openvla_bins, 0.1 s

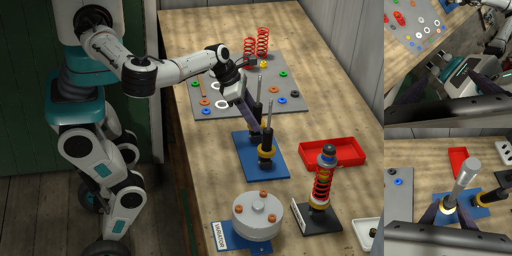R 199 -20 1696, 50 72 47, -15 61 -77, 53. L -120 -591 1807, -21 94 28, -36 19 -91, 128. Base. Camera 1124, -1 -78 -62

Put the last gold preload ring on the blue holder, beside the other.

128 128 128 128 128 128 139 128 128 128 128 128 128 255 128 128 128
